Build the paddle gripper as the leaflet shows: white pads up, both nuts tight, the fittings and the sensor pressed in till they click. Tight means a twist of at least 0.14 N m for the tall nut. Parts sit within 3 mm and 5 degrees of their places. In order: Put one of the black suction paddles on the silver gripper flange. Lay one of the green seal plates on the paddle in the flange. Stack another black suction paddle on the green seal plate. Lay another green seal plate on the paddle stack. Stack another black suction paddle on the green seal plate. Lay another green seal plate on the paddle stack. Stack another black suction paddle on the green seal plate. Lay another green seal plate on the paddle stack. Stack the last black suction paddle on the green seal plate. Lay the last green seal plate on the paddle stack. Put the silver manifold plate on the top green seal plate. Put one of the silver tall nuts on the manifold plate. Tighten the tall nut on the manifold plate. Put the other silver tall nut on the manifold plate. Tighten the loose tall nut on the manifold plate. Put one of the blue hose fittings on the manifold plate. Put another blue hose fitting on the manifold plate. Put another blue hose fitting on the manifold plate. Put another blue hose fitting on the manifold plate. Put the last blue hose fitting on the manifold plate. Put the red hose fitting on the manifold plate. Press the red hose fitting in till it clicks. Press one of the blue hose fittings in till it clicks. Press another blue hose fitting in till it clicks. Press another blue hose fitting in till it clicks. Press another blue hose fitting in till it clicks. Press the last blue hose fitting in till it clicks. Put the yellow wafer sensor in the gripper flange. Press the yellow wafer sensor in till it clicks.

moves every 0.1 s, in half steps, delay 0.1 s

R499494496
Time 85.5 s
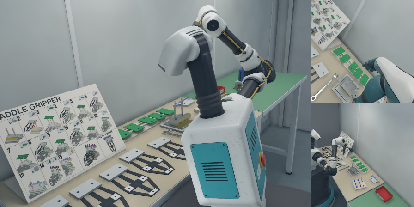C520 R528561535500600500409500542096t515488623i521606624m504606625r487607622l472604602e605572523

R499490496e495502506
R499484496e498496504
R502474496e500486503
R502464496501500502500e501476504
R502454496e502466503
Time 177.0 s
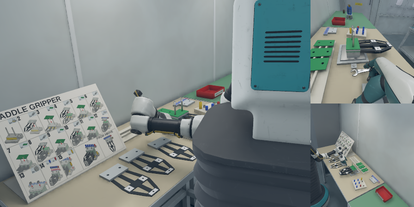C520 R498629521482587546593499537071t515488623i515605624m506544574r490541566l479539559e551589446

R497504492
R500498497500500500500
hold
hold
B499500503
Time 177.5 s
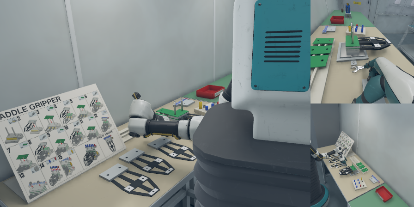C520 R497630520482587546593500536071t515488623i515605624m506544574r490541566l479539559e549589445

B497502512
B493505526
B489507542
B485509554
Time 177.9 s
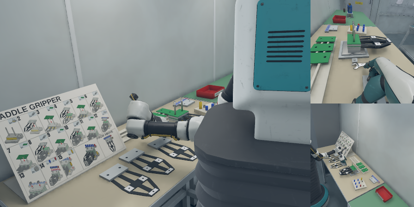C520 R493631517480587545592500540071t515488623i515605624m506544574r490541566l479539559e547589443

B482511564
B480512571
B480512575
B480512575
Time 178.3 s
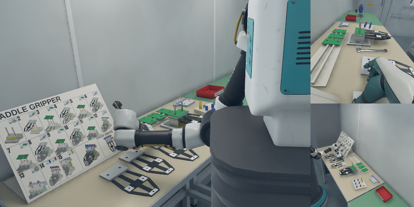C520 R477630495473587542583500555071t515488623i515605624m506544574r490541566l479539559e543589434

B480511572
B482510565
B485509555
B489507542
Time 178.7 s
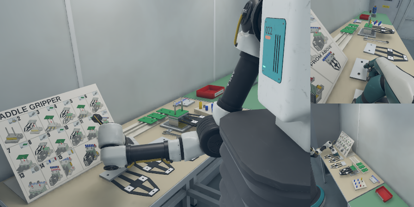C520 R462630469465587535570500571071t515488623i515605624m506544574r490541566l479539559e540589422

B493505527
B497502512
hold
hold
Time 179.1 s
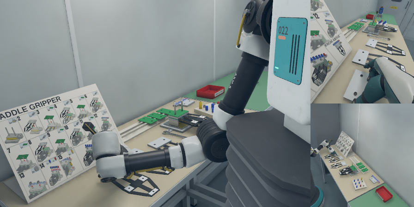C520 R458630456461587532563500577071t515488623i515605624m506544574r490541566l479539559e539589417

hold
hold
hold
R505502496
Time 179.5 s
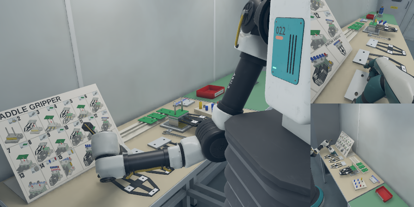C520 R458630457462587532564500577071t515488623i515605624m506544574r490541566l479539559e539589417

R506510498
R506516498
R503518498
R502514499
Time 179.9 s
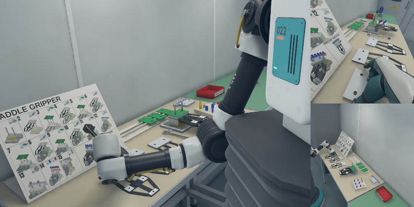C520 R458632456462587532564500577071t515488623i515605624m506544574r490541566l479539559e540589416

R502508499
hold
R502498499
hold
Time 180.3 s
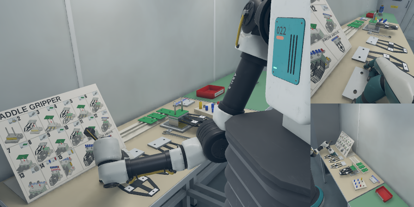C520 R459635456462587532563500577071t515488623i515605624m506544574r490541566l479539559e540589416

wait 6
Rt500504501i500495501
hold
Rt500506501i500495501
Rt500507500i500503499
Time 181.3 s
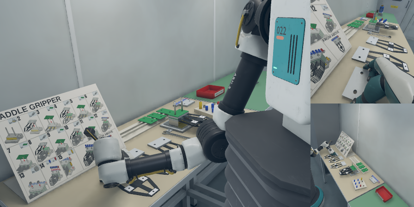C520 R459635457462587532564500577065t515491624i515599626m506544574r490541566l479539559e540589416

hold
Rt500510502i500494501m500500499r500500499l500500499
Rt500520503i500480503m500500497r500500497l500500497
Rt500530502i501470502l501500497
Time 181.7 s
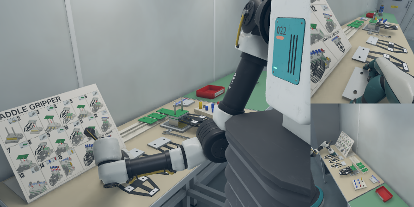C520 R458635456461587532564500577061t516495624i515598626m506544574r490541566l479539559e540589416

R502498499t501531502i501473502m500500497r500500497
Rt501532501m500500497r500500497l501501498
Rt501533501m500500497l501500498
Ri500476501m500500497r500500497l500500498
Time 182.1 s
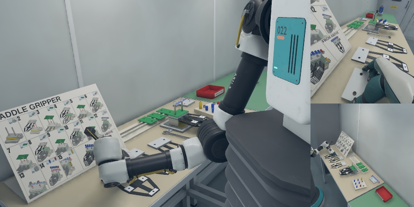C520 R459634457462587532564500577060t516494624i516593627m506544570r490541562l479540556e540589417

Rm500500497r500500497l500500498
R500496497
R500482497m500500497r500501497l500501498
R502462503500498500500
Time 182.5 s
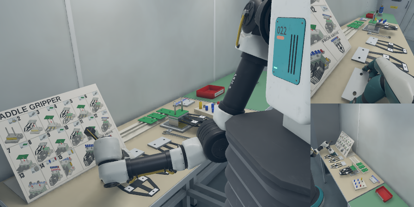C520 R459634457462587532564500577059t516494624i516593627m506544566r490541559l479540553e540589417

R509432521498492501500
R519412544494486499500t501525497i501484497m500501498r499501499l500501499
R526396566493478498500t503542485i505465483r499501499
R531396577493474498500t499504499i500490498m500499511r500499509l500498508
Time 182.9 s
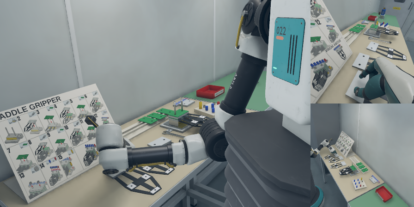C520 R460624460460587529560501580012t516527625i516565628m506544564r490542557l479541552e543590421

R524430555496480498500t498496502i499499501
R511468521t499496503m500500509
Rt499501501i500497500
Rt500505500
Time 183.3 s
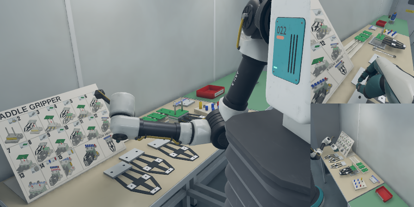C520 R464610471458589520549503587000t515535625i516553626m506543574r490540565l478539559e548590435

R499498496500500500500t500494499i499508500
R501498494t500481500i498523500
R503500490500502500500t500470500i499534500
R502504483500506500500t500464500i499539500
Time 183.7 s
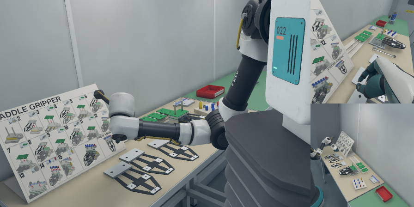C520 R464610470458589520549503587005t515531624i516560626m506544574r490541566l478539560e548590435

R500508474501506502500t500469499i500531499
R498510468503508500500t500478498i500520497
R499514463503508500500
R500516460503510500500
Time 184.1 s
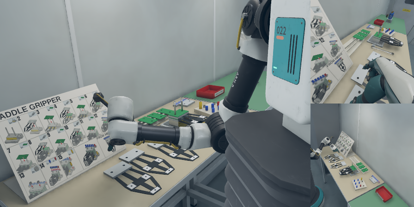C520 R464612466459588522552503585067t515491624i515602625m506544574r490541566l478539560e547591430

R499518456501512502500
R499518453501512502500
R501520452503512500500
R501522452503512500500
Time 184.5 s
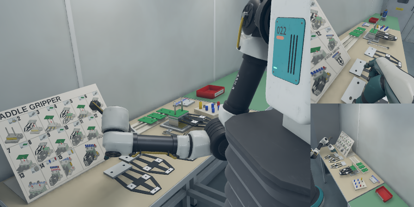C520 R464616459460588526559502581072t515488623i515606624m506544574r490541566l478539560e545591421

R499522453503510500500
R500522457503510500500
R501522462503508500500
R500522467501508502500
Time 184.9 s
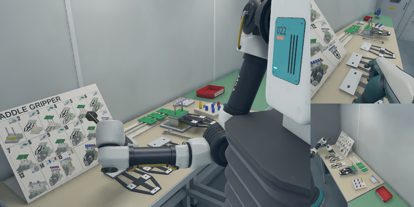C520 R464621450462587531564500576072t515488623i515606624m506544574r490541566l478539560e544590412

R502522473501506502500
R503522480
R502520486
R503518490
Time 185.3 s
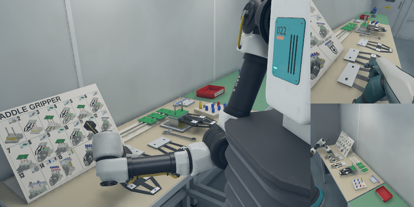C520 R464625445463587534568500574072t515488623i515606624m506544574r490541566l478539560e543590408

R501514494500500500500
R502510496
R500504497
R502500499
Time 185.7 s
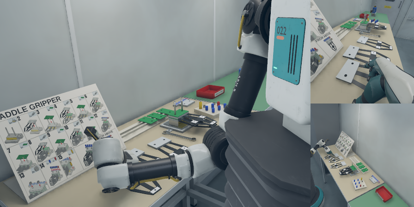C520 R464629444463587534568500574072t515488623i515606624m506544574r490541566l478539560e543590407

hold
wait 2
R502498499
R502502499
R503504500
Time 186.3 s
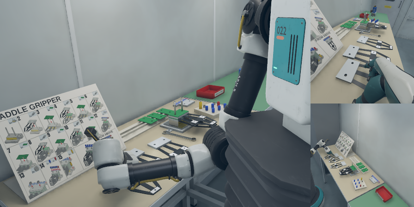C520 R464629444463587534568500574072t515488623i515606624m506544574r490541566l478539560e543590407

R503506500
R503508500
R503508500
R502508499
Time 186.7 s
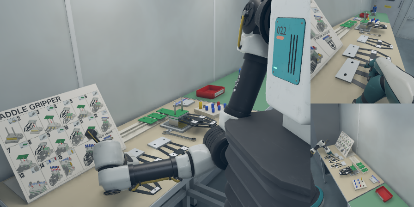C520 R464631444463587534568500574072t515488623i515606624m506544574r490541566l478539560e543590407

R502506499
R500508497
R502508499
R500506497
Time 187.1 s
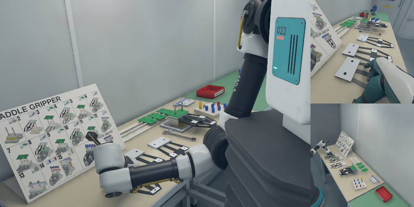C520 R464633444463587534568500574072t515488623i515606624m506544574r490541566l478539560e543590408

R498502494
R494498489
R493498488
R491498489
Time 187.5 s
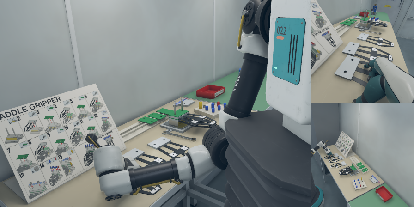C520 R464635444463587534568500574072t515488623i515606624m506544574r490541566l478539560e543590407

R493498490
R491496489
R491496489
R493496490
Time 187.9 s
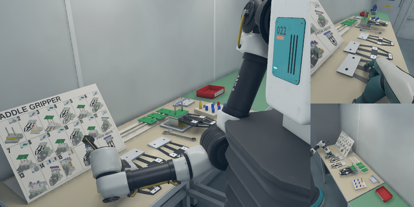C520 R462635442463587534568500574072t515488623i515606624m506544574r490541566l478539560e541589406

hold
hold
hold
R502484503
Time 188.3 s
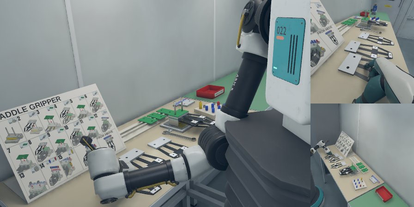C520 R461635441463587534568500574072t515488623i515606624m506544574r490541566l478539560e540588405

R503472510
R500472530
R495484549
R492492562
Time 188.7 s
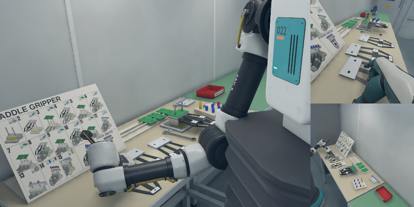C520 R461631444463587534568500574072t515488623i515606624m506544574r490541566l478539560e540589407

R492494562
R495494549
R497492535
R498494517
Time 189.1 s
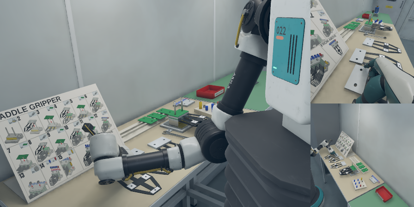C520 R459630456463587534568500574072t515488623i515606624m506544574r490541566l478539560e539589415

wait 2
R502496499
hold
R503498500
R507500500
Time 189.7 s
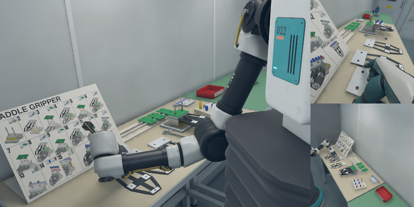C520 R459630457463587534568500574072t515488623i515606624m506544574r490541566l478539560e538588417

R510500500
R512500499
R512500499
R512500499
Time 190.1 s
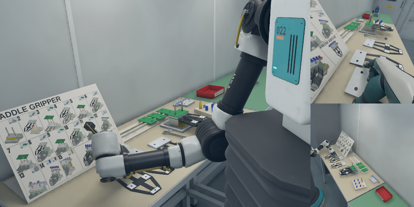C520 R460631458463587534568500574072t515488623i515606624m506544574r490541566l478539560e539589417

R510500500
R510500500
R510502500
R507506500
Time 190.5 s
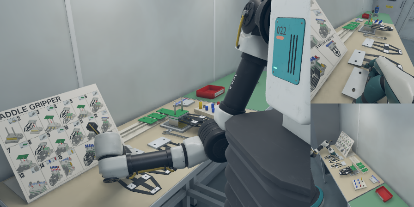C520 R462631458463587534568500574072t515488623i515606624m506544574r490541566l478539560e541590417

R504508499
R502508499
R500508497
R500508497
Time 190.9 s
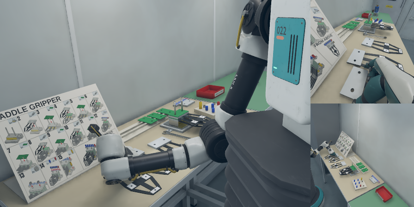C520 R463633458463587534568500574072t515488623i515606624m506544574r490541566l478539560e542590417

R499504496
R495500494
R493498490
R491498489
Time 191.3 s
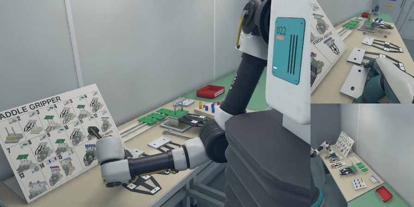C520 R462635457463587534568500574072t515488623i515606624m506544574r490541566l478539560e541590417

R493496488
R491496489i500498501
R493496490
Ri500497501
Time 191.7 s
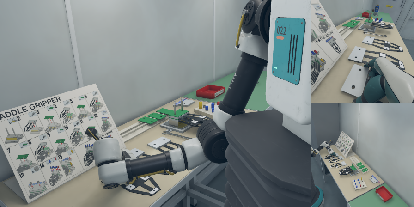C520 R461635456463587534568500573073t515488623i515607623m506544574r490541566l478539560e540589416

hold
hold
hold
hold
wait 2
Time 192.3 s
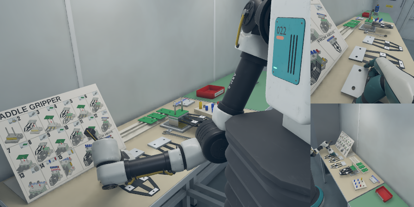C520 R460635455463587534568500574072t515488623i515605624m506544574r490541566l478539560e539589415

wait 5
Ri501499500
hold
hold
Ri500499500
Ri500498500
Ri499497501
Ri499495502
Ri499494502
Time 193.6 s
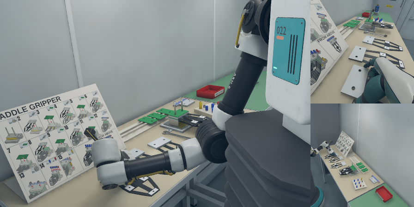C520 R460635455463587534568500574071t515488623i516604623m506544574r490541566l478539560e539589415

Ri500493502
Ri500493502
Ri500493502
hold
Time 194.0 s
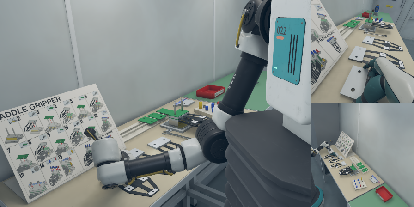C520 R460635455463587534568500574069t515488623i515600625m506544574r490541566l478539560e539589415

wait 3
Ri500498500
hold
hold
R500498503
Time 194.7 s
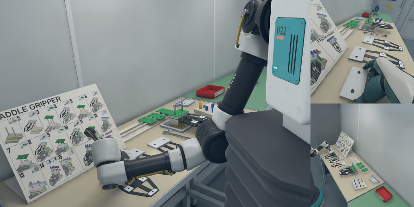C520 R460635455463587534568500574068t515488623i515598626m506544574r490541566l478539560e539589415

R499498508501498502500
R497500512501496502500
R497502512500496500500
R499502508
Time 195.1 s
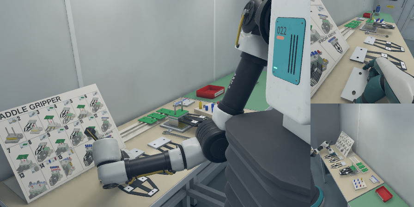C520 R459635457462586534567500575068t515488623i515597626m506544574r490541566l478539560e539589416

Ri500498500
hold
R501502502i500498501
hold
Rt500509502i500494502
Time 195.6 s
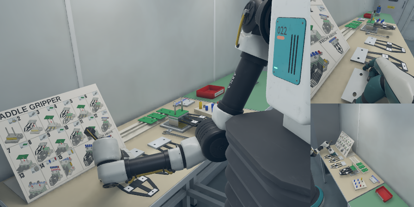C520 R459635458463587534566499575068t515488623i515596626m506544574r490541566l478539560e539589417

Ri500496500
Rt500505501i500498499
Rt500501500
Ri499496500
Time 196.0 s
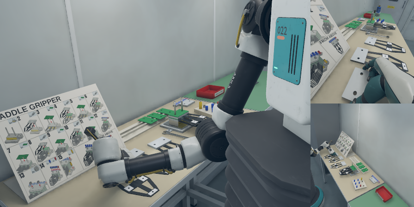C520 R459635458463587534566499575063t516492624i516596625m506544574r490541566l478539560e539589417

Ri499494500
hold
hold
Ri500492501
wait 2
Rt500508502i500494501
Rt500520503i500482501m500500498r500500498l501501498
Rt500531502i501471499m500500497r500500497
Rt500534502i501467498m500500497l501500497
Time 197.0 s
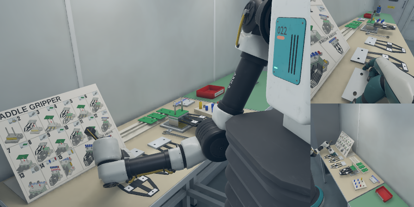C520 R459635458463586534566499575061t516493624i516594625m506544574r490541566l479539559e539589417

Rt500533501m500500497r500500497l500500497
Rt500532501m500500497r500500497
Rm500500497r500500497l500500498
Rm500500497r500500497l501501498
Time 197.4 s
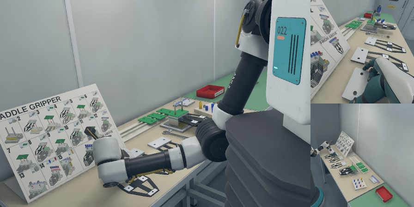C520 R459635458462586533566500575059t516495625i515593625m506544570r490541562l479540556e539589417

hold
R502496499m500500497r500501497l500501498
R501480502
R506452511498496501500m500500497l500500498
R512420529497490500500i503467498m500501498r499501499l500501498
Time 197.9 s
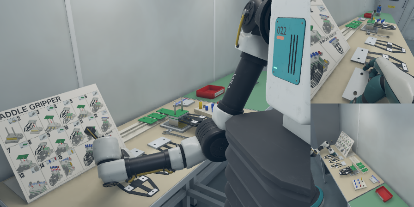C520 R459634458463587533566500575059t515495624i515593625m506544565r491541558l479541553e539589417

R522400549494482499500
R528392569493474498500
R531394580493468498500m500500499r500501499
R533394586493464498500
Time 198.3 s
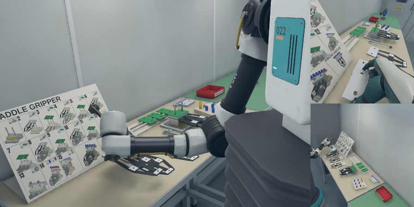C520 R462617466460588526558502582059t515495624i516593625m506545563r490542557l478542551e545590428

R534400580496464498500
R529408571499466498500
R522428551499472498500
R512450531499480498500
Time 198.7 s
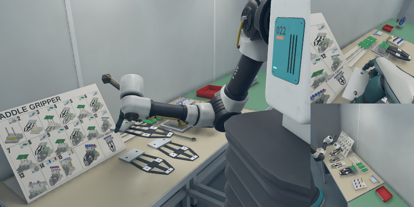C520 R468599482456589513536505593059t515495624i516593625m506545562r490543556l478542551e555583457

R507470515499488498500
hold
R499492498
Rt502531501
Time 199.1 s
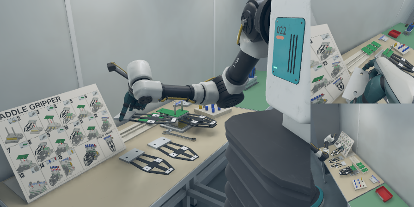C520 R470592487456589508527505596059t515495624i516593625m506545562r490543556l478542551e560572473

hold
hold
hold
hold
R500498497
